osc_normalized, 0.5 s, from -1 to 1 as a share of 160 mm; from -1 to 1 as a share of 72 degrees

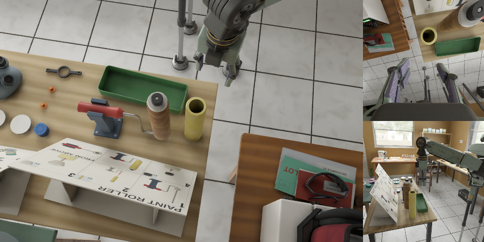R 713 27 1080, -1 0 -100, -24 -97 0, 65. Base. Camera 1103 5 1790, -33 -5 -94, -16 99 1

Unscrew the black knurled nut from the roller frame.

[0.376, -0.559, 0.221, -0.003, -0.002, -0.126, -0.09, 0.000, 0.000, 0.000]
